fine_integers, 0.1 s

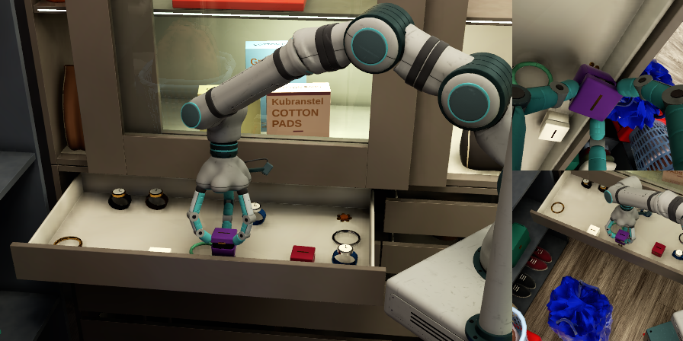R 593 253 108, -17 16 -97, -69 69 23, 54, tips 0 -36 177, 33 19 178, -32 18 178. Camera -565 1025 1017, 71 -53 -48, -60 -80 -1
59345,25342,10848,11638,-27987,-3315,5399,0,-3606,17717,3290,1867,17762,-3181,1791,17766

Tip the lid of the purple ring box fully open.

60938,23742,10931,11582,-27836,-3808,3915,0,-1016,16515,-305,43,15660,314,-20,15761
